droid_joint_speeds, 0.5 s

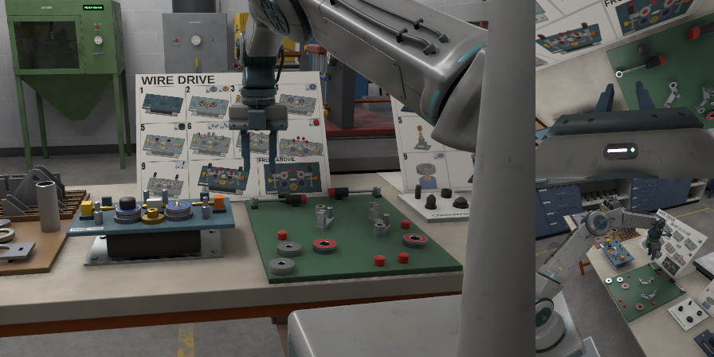R joints -30 62 -38 55 35 73 12, 717 159 101, -1 0 -100, -26 -97 0, 39. Torso joints 541. Base. Camera -304 320 358, 95 -17 -27, -17 -98 -1

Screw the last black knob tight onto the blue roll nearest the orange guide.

[0.32, 0.21, 0.19, -0.37, -0.12, 0.05, -0.83, 0.65, 0.000, 0.000, 0.000, 0.000]
